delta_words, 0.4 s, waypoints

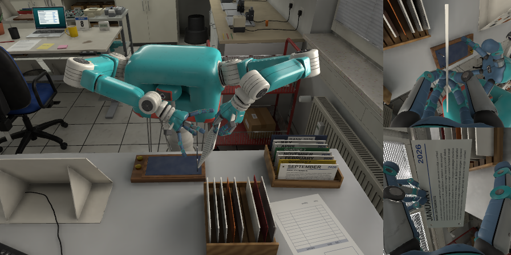R 19 611 827, 83 50 -24, -15 62 77, 126, tips 0 -95 108, 95 0 109, 0 95 109, -95 0 109. L 77 580 807, -48 87 13, -76 -34 -55, 4, tips 0 9 122, 9 0 122, 0 -8 123, -9 0 122. Base. Camera 1583, -1 57 82, 100 2 0

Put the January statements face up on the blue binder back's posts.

R right 14 down 8 near 5 tipaway 0i500500499m500500499r500500499 L away 2 tipnear 1 cw 2 tipleft 1 close 4t500490495i486501491m499514492r514501492 B500500500
